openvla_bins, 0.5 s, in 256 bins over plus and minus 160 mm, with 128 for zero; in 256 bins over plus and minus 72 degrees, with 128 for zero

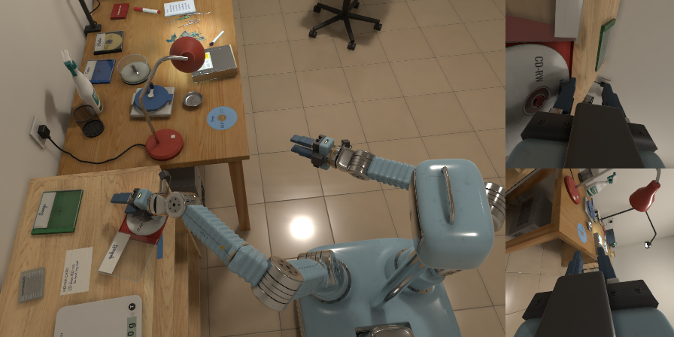R 138 -79 1200, -81 -31 49, -12 -73 -67, 30. L -382 104 1103, -88 3 47, -41 -56 -72, 51. Camera 1871, -4 -54 -84

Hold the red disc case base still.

120 133 126 129 127 127 81 128 123 120 128 128 128 140
